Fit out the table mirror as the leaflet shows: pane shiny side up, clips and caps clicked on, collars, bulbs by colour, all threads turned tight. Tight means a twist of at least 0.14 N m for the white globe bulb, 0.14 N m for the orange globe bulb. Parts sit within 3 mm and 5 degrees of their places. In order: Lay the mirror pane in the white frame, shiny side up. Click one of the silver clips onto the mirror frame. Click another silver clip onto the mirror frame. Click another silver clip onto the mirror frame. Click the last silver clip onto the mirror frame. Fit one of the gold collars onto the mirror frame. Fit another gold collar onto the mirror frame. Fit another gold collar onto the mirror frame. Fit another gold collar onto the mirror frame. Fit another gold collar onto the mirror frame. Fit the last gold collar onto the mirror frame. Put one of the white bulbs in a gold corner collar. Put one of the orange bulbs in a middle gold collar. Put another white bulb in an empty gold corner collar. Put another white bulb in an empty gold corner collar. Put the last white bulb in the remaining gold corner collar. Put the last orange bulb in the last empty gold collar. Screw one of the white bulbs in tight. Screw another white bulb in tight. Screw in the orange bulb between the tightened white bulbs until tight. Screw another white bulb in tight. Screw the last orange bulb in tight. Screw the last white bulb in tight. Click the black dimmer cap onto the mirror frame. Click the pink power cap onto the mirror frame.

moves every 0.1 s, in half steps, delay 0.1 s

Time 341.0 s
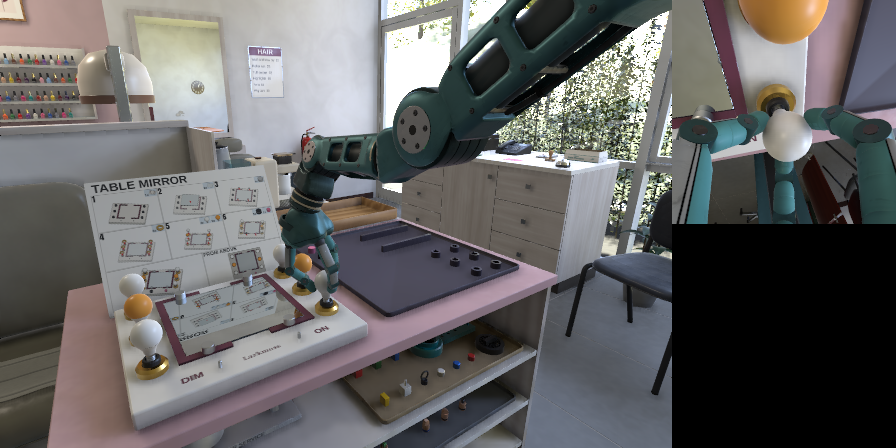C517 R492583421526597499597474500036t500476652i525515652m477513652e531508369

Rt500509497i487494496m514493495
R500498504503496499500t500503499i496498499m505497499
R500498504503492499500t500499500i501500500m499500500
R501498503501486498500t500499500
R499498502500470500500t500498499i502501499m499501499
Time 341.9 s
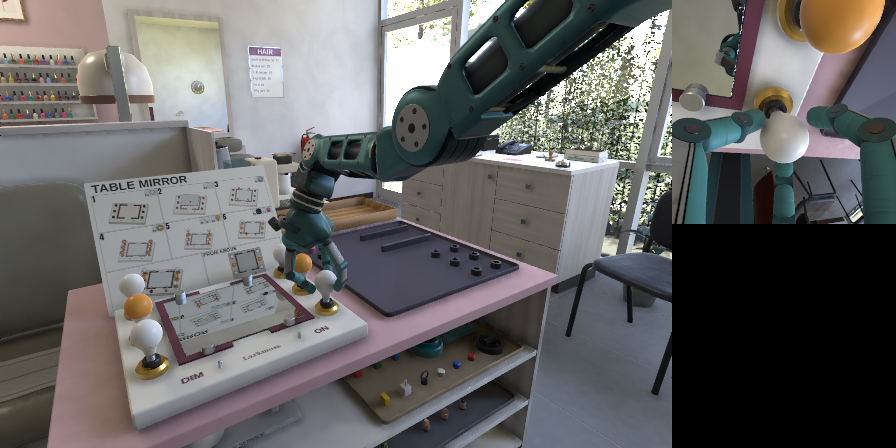C517 R493583422523596512587474542048t500470652i529517652m472516653e530507369

R503500495498380499500t500497501m498501500
R502500497498380499500
R505500496498380499500t500499500m501500500
R504498498500380500500
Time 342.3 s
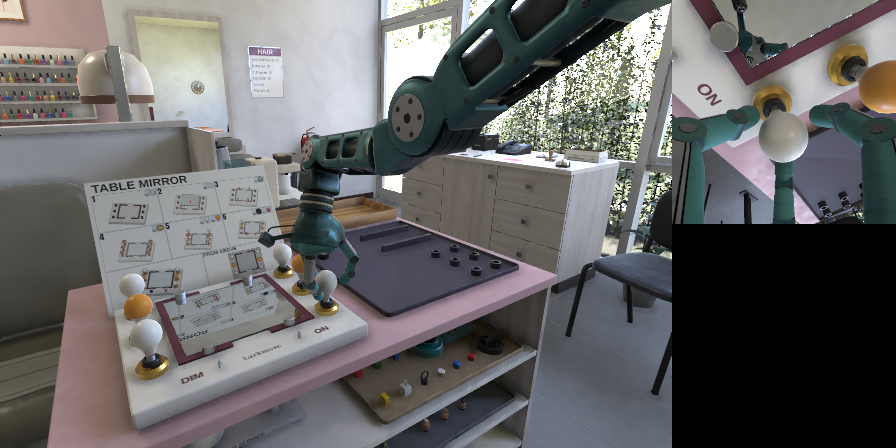C517 R493583422504596526515474595053t500466653i530517652m469518652e529504371

R505500499500382500500
R504500500500382500500
R502498501499382497500
R502500501499380497500
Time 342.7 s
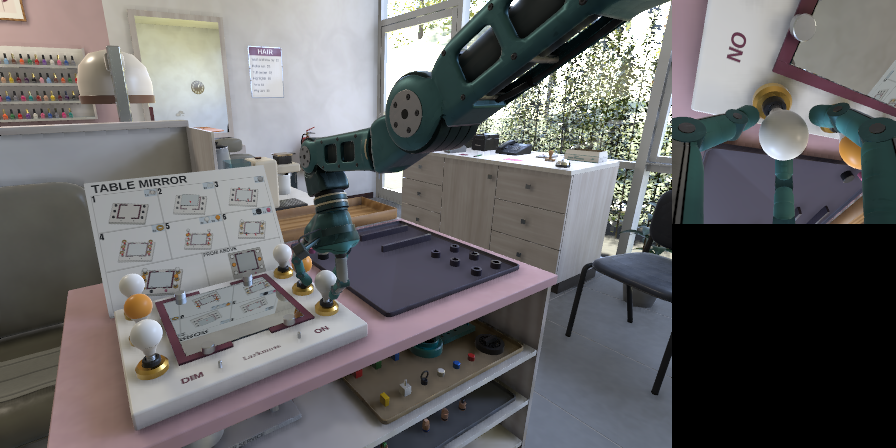C517 R493583422485596522448473581053t500466652i530517652m470517652e529503371

R501500503500380500500
R501500503500380500500
R501500503501380498500
R501500503501382498500
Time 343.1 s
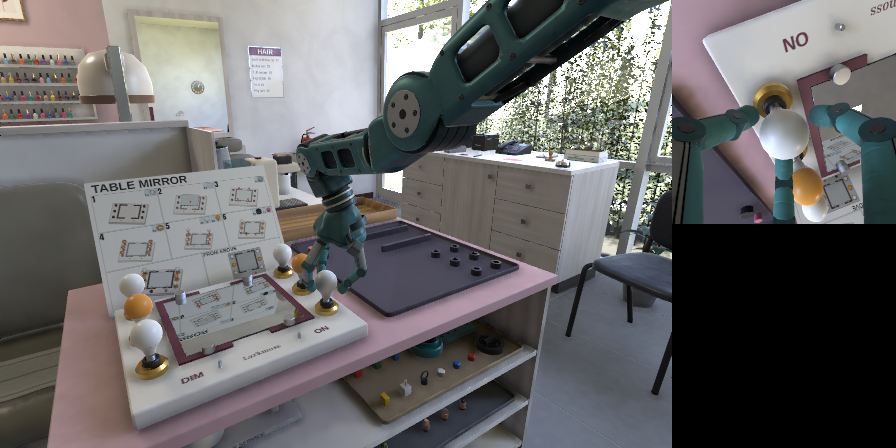C517 R493583422474596501404474504053t500466652i530517652m470517652e528504370

R500500504500382500500
R497500505500382500500
R496500502500380500500
R496500502502380501500
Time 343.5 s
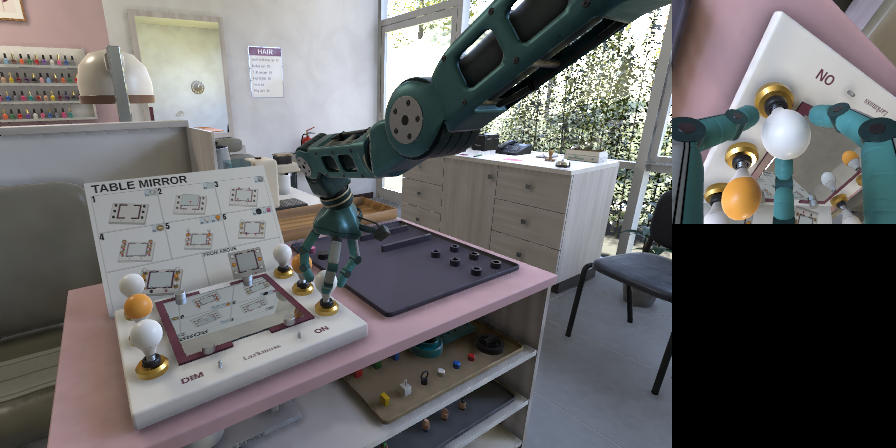C517 R493583422482596480433473431053t500466652i530517652m470517652e529505369

R497500501502380501500
R497500501502382501500
R496500500500386500500
R497502501500404500500
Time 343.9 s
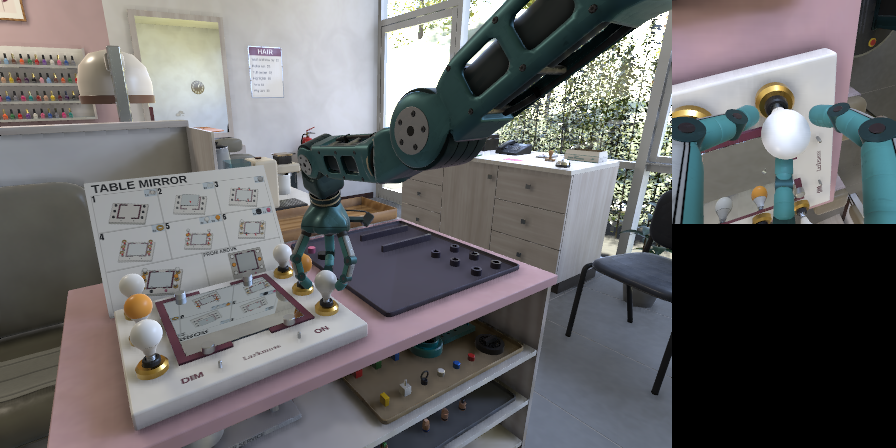C517 R493583422502596473506473404053t500466652i530517652m470517652e530508368

R497500501502430501500
R500500500502462501500
R500500500
hold
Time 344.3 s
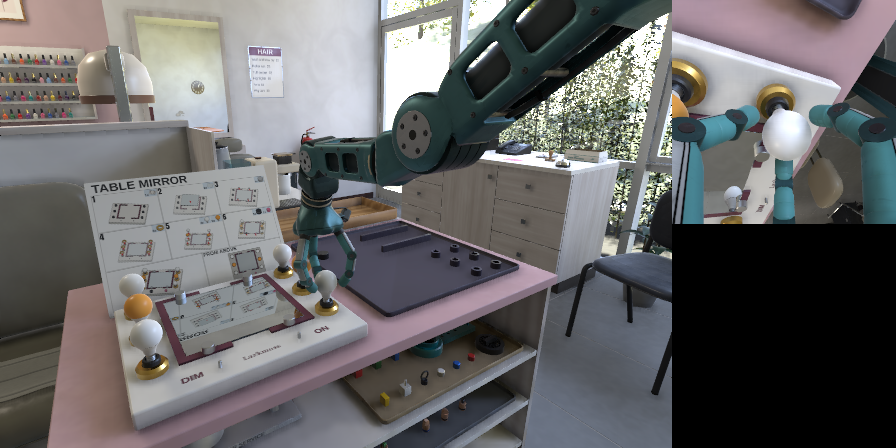C517 R493583422510597476538474411053t500466652i530517652m470517652e530509367

hold
Rt500503500i498499500m502499500
Rt500505500i496497500m504498500
hold
Rt500505500i496498500m504498500
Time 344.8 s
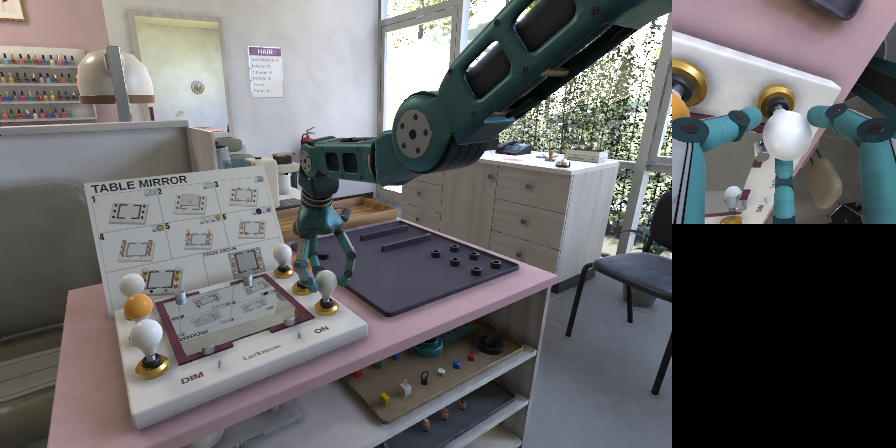C517 R493583422510597476537474411046t500470652i527516653m473516652e530509367

Rt500505500i496497500m504498500
R500500500t500505500i500500499m504498500
Rt500505500i501500500m499500500
Rt500501499i497498499m501499499
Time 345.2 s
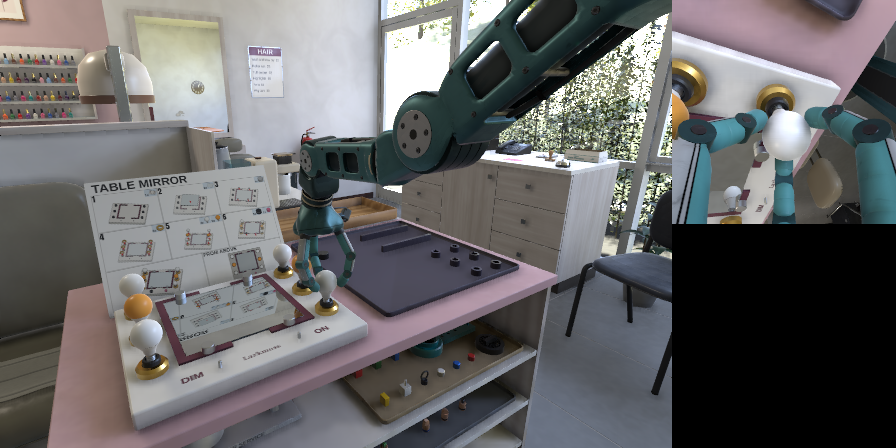C517 R493583422510597476537474411041t500475653i527516653m475515653e530509367

Rt500505498i490494497m508496497
Rt500509496i484491494m515492494
R500500500500504500500t500508497i486492495m513493495
R500498500500524500500i487493495
R502498501500548500500
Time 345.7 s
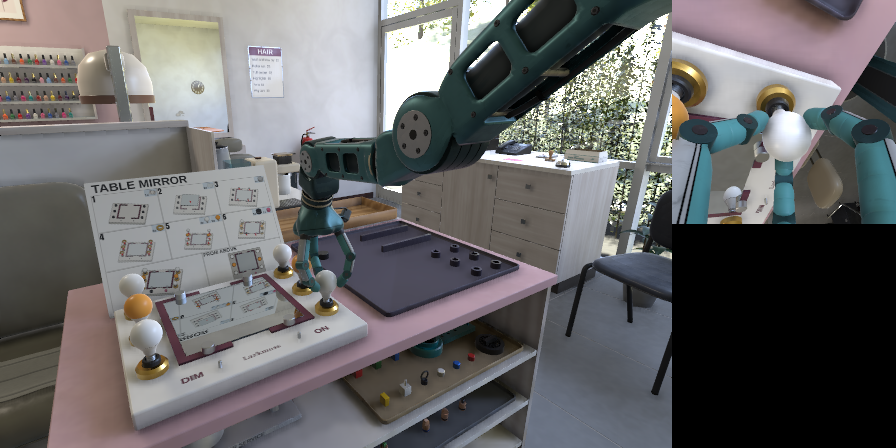C517 R493583422510597476536474410038t500476652i525514652m476514652e530509367

R503500499500580500500
R505498499500604500500
R504498498500618500500t500509497i486492495m513493495
R504500498498622499500t500510496i484491493m515492494
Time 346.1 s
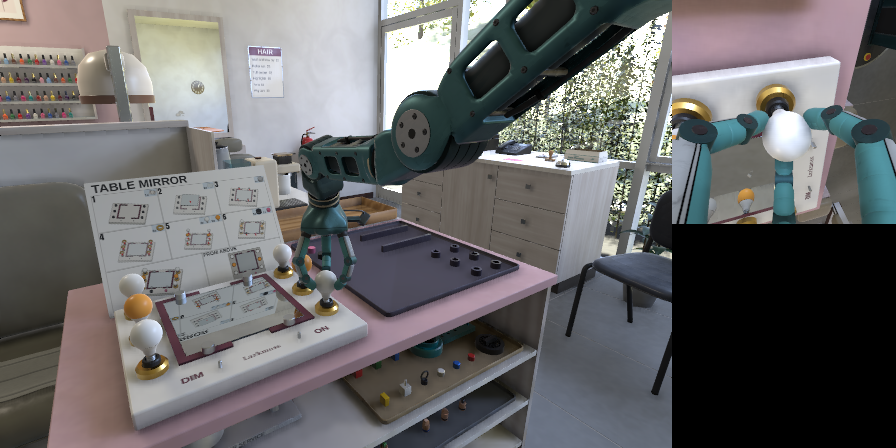C517 R493583422497597474488474404038t500476652i525514652m476514652e530508367

R502500497498622499500t500512495i483490492m516491493
R501498494500620500500
R500498496500620500500
R499498495498620499500
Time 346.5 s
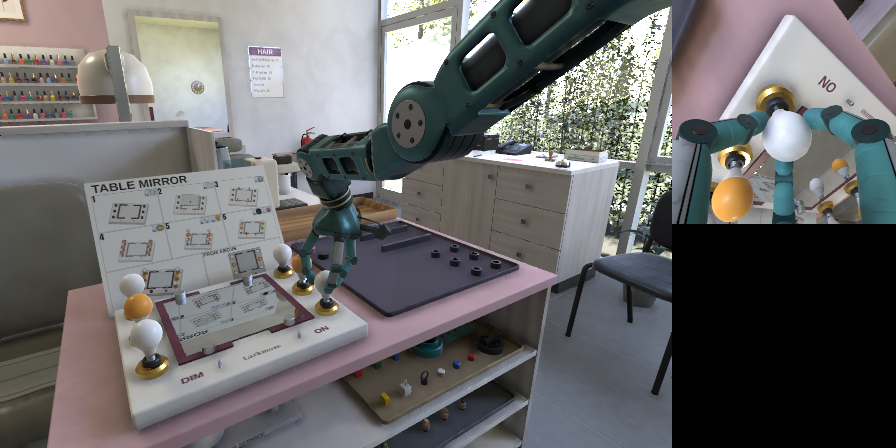C517 R494583422478596486420474446037t500476652i525514652m476514652e529506369

R497498493498620499500
R496498495500620500500
R493498496499622502500
R493498496499622502500
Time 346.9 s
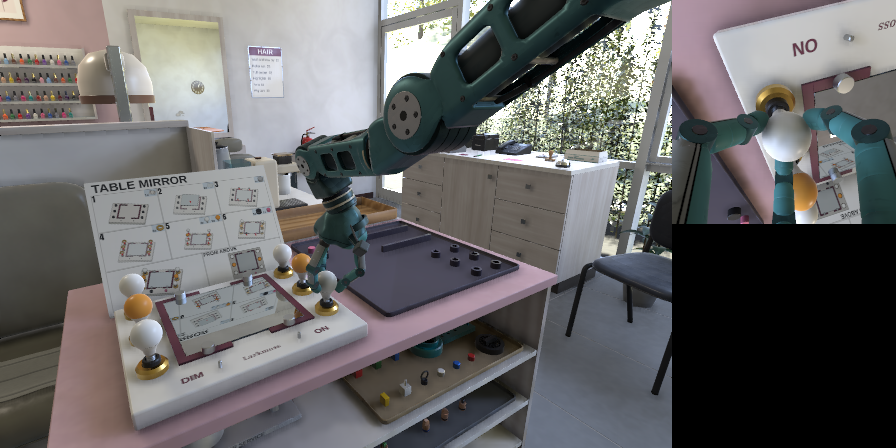C517 R494584421476597510409474534037t500476652i525514652m476514652e528503371

R492498498499620502500
R491498499501620503500
R490498501500620504500
R492498502500620504500
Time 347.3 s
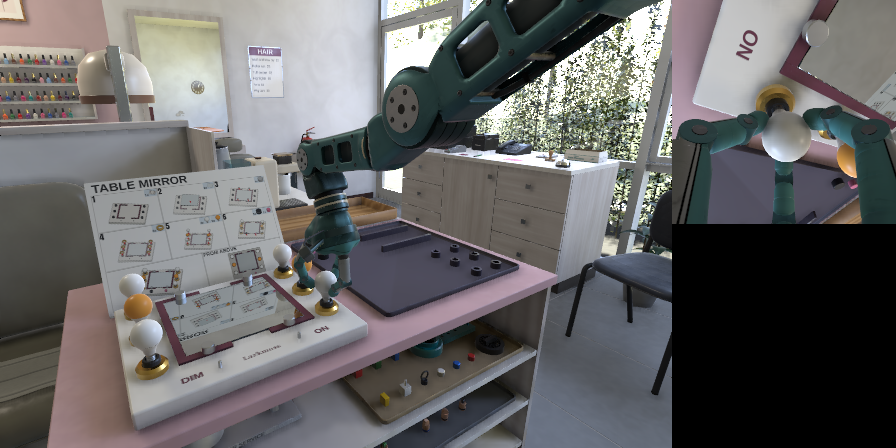C517 R494584421492596525466474590037t500476652i524514652m476514652e528503371

R491498504501620503500
R492498505501622503500
R492498505501622503500
R493498508502620504500
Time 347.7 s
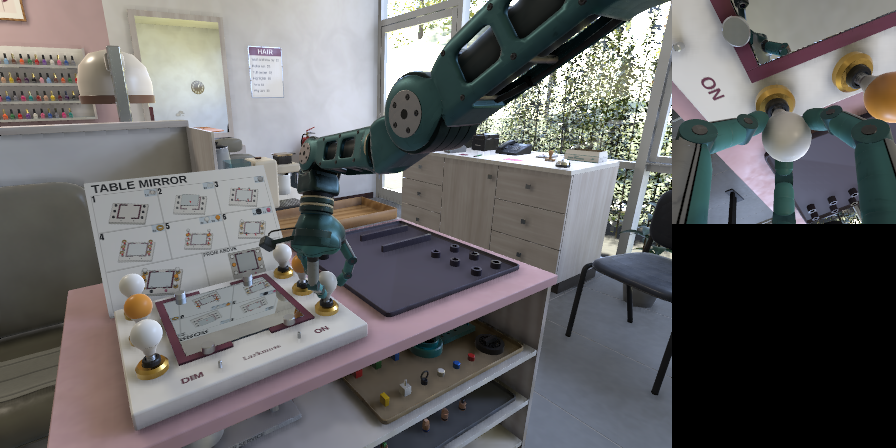C517 R493584421513596523545474585037t500476652i524514652m476514652e529504371

R495498509503622502500
R496498507503618502500
R498498508502596501500
R499498506501570503500
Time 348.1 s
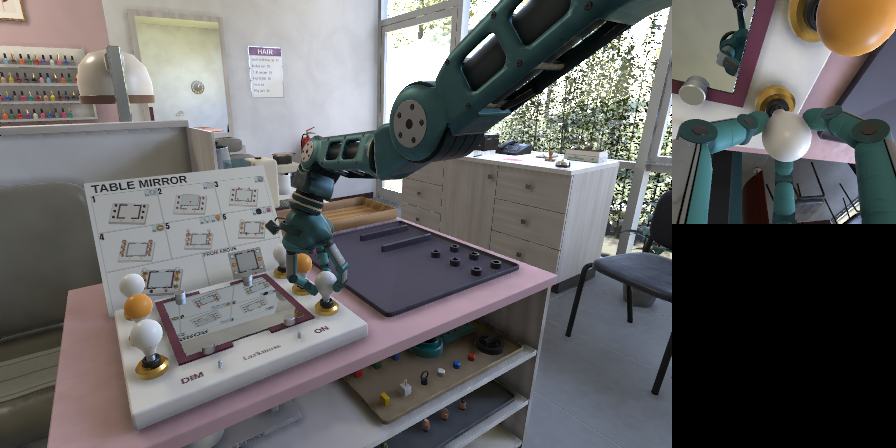C517 R493584421526596506593473524037t500476652i525514652m476514652e530507369

R500498504502538501500
R499498502502514501500
R499498502
hold
